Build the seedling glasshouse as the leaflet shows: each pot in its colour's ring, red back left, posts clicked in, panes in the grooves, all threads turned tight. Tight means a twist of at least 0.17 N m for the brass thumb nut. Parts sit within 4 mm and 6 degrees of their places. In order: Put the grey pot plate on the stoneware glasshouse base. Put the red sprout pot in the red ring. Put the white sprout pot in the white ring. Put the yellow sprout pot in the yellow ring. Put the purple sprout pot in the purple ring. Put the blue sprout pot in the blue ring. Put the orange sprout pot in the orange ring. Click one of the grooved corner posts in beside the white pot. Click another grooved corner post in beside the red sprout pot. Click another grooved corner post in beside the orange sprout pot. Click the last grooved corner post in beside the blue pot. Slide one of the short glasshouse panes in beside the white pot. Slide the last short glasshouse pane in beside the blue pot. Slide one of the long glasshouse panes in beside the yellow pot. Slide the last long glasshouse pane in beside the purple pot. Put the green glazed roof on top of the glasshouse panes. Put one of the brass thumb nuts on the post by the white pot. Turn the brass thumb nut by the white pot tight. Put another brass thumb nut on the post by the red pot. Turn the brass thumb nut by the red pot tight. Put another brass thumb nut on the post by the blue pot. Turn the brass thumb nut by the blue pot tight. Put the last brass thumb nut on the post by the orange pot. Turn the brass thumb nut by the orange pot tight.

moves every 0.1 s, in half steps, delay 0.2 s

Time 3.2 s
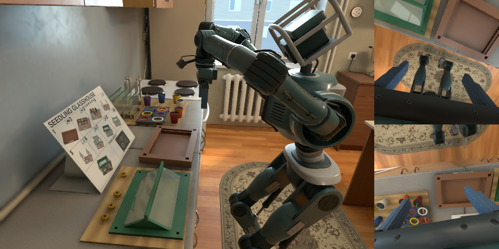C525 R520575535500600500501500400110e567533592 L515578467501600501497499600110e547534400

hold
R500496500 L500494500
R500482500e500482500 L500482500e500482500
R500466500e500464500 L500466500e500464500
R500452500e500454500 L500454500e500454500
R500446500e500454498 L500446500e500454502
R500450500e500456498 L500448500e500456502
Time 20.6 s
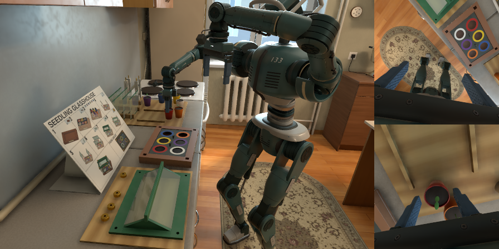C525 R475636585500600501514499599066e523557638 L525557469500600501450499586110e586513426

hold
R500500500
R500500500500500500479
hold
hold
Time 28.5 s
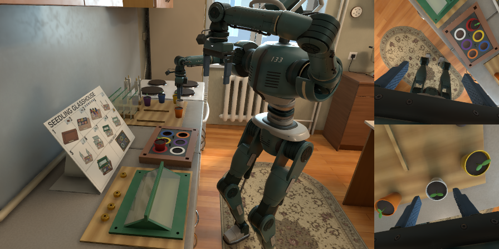C525 R491629625501600501514499599066e560569652 L525557469500600501450499586110e586513426

R500532500498500500500
R500514500
hold
R500500500
R500500500500500500479
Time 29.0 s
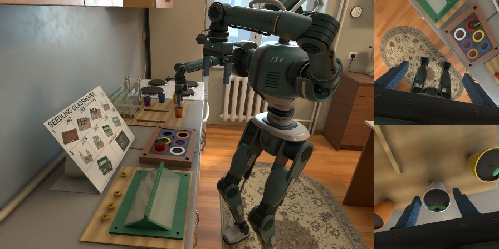C525 R491638625501600500514500599066e559570651 L525557469500600501450499586110e586513426

hold
hold
hold
hold
hold
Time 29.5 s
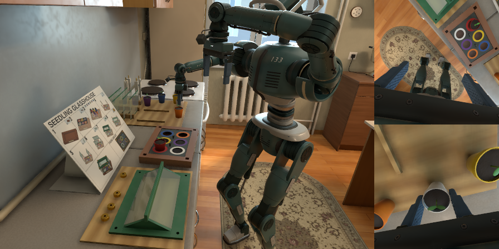C525 R491638625501600500514500599050e559570651 L525557469500600501450499586110e586513426

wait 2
R500484498
R501462494
R501432473e494498499
R501414449e477496496
R499418419e456490494
R498438392e435482490
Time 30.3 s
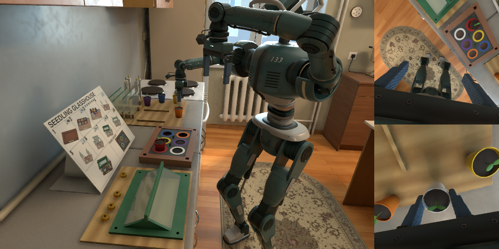C525 R491627621501600500514500599050e558569651 L525557469500600501450499586110e586513426

R499460376e420472484
R501476372e408464474
R502488369
R500494368
R500496368
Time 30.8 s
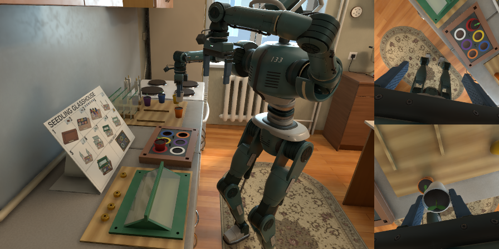C525 R491615591501600501514499599050e536561646 L525557469500600501450499586110e586513426

R500496370
R500496370e399444407
R500496368498500498500e408448397
R500494366e415458382
R500496368e429470379
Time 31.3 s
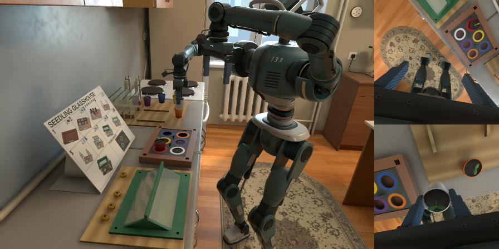C525 R491613556500600501514499599050e509547624 L525557469500600501450499586110e586513426

R498496368e443474376
R498496366e456478370
R498498366
R500502366
R498512370
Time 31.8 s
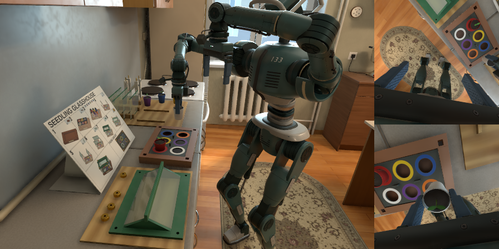C525 R490612521501600501514499599050e494540590 L525558469500600501450499586110e586513426

R497526374
R498550389
R498568411
R499564449
R496548480
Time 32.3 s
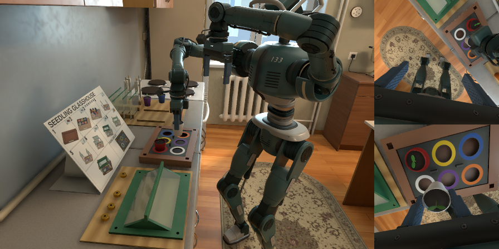C525 R490620489501600501514499599050e494547559 L525557469500600501450499586110e586513426

R495526497
R498510500500500500500
hold
hold
R498512500
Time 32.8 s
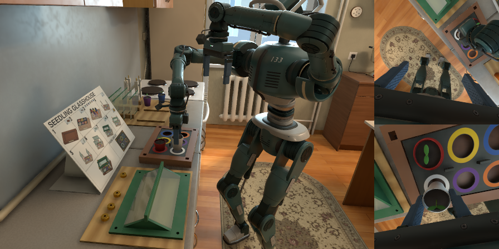C525 R490629484500600501514499599050e494551555 L525557469500600501450499586110e586513426

R500524500
R500532500
R500530500
R500526500
R500516500
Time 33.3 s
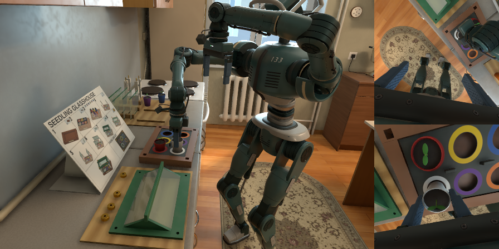C525 R490634484500600501514499599050e495554554 L525557469500600501450499586110e586513426

hold
R500502500500500500513
hold
hold
hold
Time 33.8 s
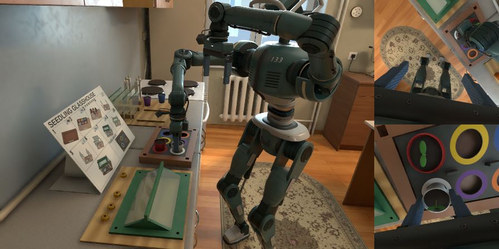C525 R490637484500600501514499599055e495555554 L525557469500600501450499586110e586513426

hold
hold
R500482502
R499458504
R497424519
R499400537e495438548
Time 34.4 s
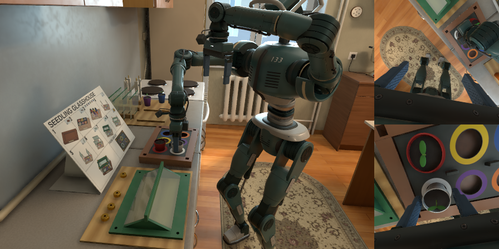C525 R490634485500600501514499599063e494553555 L525557469500600501450499586110e586513426

R497402570
R496422600
R496452623
R496478631502500500503
R495500637
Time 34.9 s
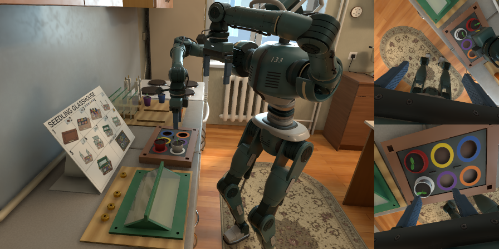C525 R489612502500600500514500599063e493541578 L525557469500600501450499586110e586513426

R495510637e530510631
R495516637e542516630
R495516635e554524626
R495516637
R495516637
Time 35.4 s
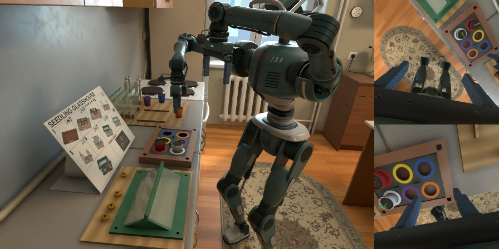C525 R488613538500600500514500599066e502544613 L525557469500600501450499586110e586513426

R495516635
R495516635
R493514638
R493516638
R495516637e601548550
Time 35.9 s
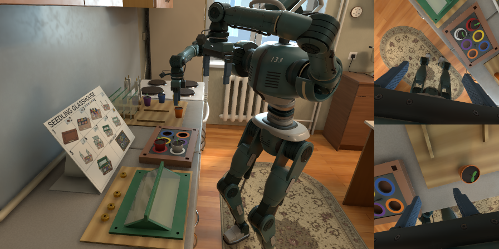C525 R487617574501600500514499599066e527557640 L525557469500600501450499586110e586513426

R493516638
R493516636500500502500
R493516638e575526519
R493514638e561524511
R493514636e544516506
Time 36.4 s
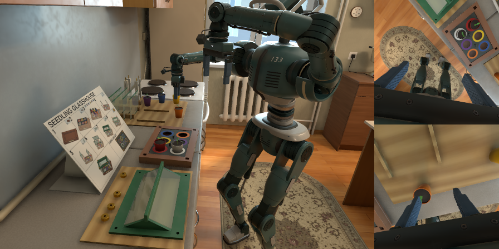C525 R486621610501600500514500599066e551567650 L525557469500600501450499586110e586513426

R494514633e533508504
R494512623e521504502
R495510593e508504501
R495506560
R497502529
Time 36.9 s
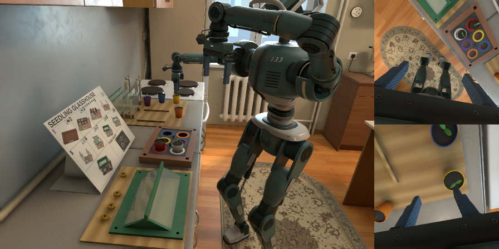C525 R485625644501600500514500599066e559570651 L525557469500600501450499586110e586513426

R498500509
hold
hold
R500514500
R498528500
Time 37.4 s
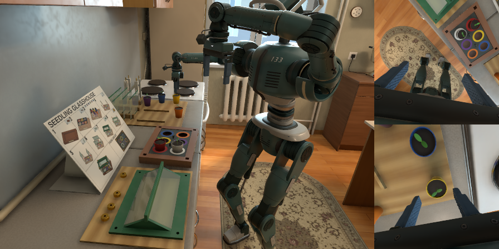C525 R485625649501600500514500599066e559569651 L525557469500600501450499586110e586513426

R498544500
R498554500502500500500
R500546500e498506498
R500530500e498508498
R500514500
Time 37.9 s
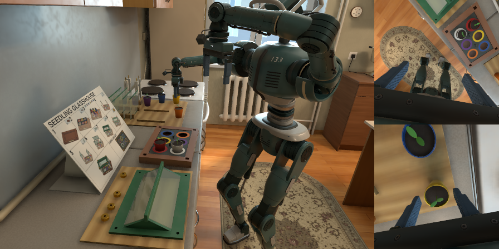C525 R484636650501600501514498599066e558570651 L525557469500600501450499586110e586513426

hold
hold
R500500500500500500479
hold
hold
hold
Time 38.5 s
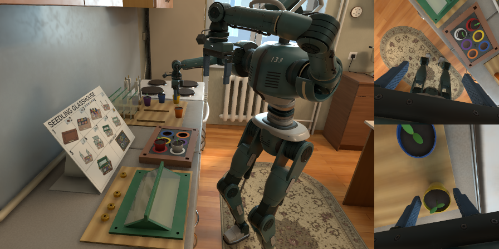C525 R484638650501600501514498599057e558570651 L525557469500600501450499586110e586513426

hold
hold
R500482498
R499460492
R497434470
R496416444e494498499
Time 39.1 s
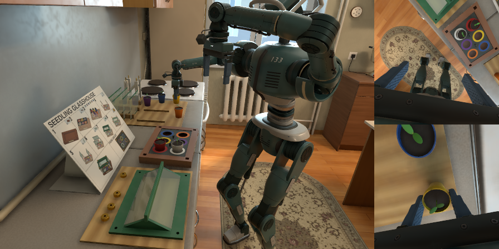C525 R484635649501600501514499599050e558569651 L525557469500600501450499586110e586513426

R494424412
R493444387
R493464373
R492478367e445484490
R491488365e434484484
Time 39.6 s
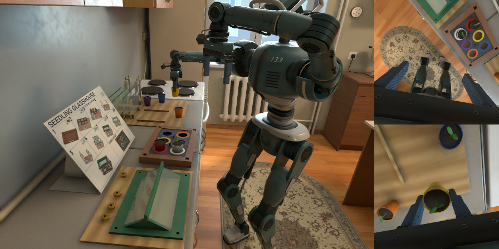C525 R483618628501600502514498599050e552566651 L525557469500600501450499586110e586513426

R491490365
R491492365
R492494367
R491494363496500501500
R491494365
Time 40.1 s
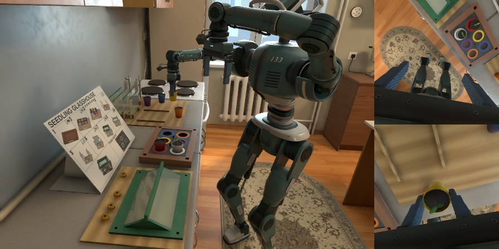C525 R480615593501600502514498599050e531558643 L525557469500600501450499586110e586513426

R492494367
R489492366e412456410
R490492368e418460397
R490492368e429464393
R491496365
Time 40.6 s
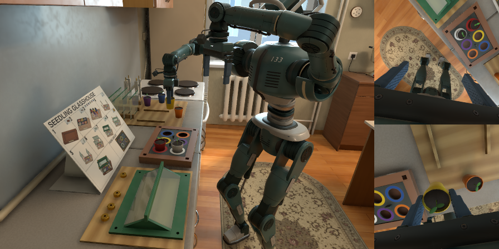C525 R478613557500600501514499599050e507547621 L525558469500600501450499586110e586513426

R490498368
R490508368
R489524374
R492546390
R494566412498500500500
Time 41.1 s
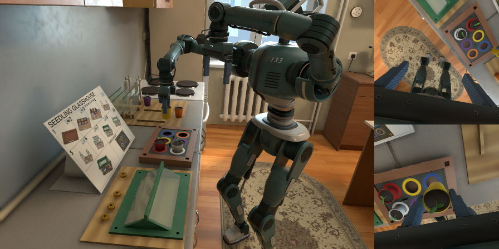C525 R475614522500600501514499599050e494544589 L525557469500600501450499586110e586513426

R494564448
R494548479
R495524497
hold
hold
